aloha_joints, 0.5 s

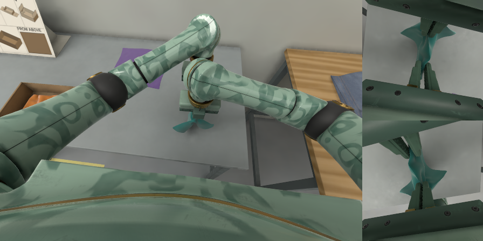R joints 59 15 -76 110 96 -129 129, 379 -15 935, 14 0 -99, 2 -100 0, 3. L joints 60 -2 -57 67 112 -142 -68, 454 -10 937, -25 -1 -97, -1 100 -1, 9. Torso joints 383. Base. Head 7 63. Camera 114 8 1400, 45 5 -89, 12 -99 0
[1.055, -0.027, -0.990, 1.168, 1.957, -2.472, -1.188, 0.08, 1.036, 0.267, -1.330, 1.916, 1.676, -2.247, 2.258, 0.03, 0.383, 0.000, 0.000, 0.000, 0.120, 1.099]

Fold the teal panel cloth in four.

[1.024, -0.036, -0.977, 1.149, 1.892, -2.441, -1.236, 0.06, 1.002, 0.268, -1.334, 1.903, 1.620, -2.221, 2.225, 0.01, 0.383, 0.000, 0.000, 0.000, 0.120, 1.099]
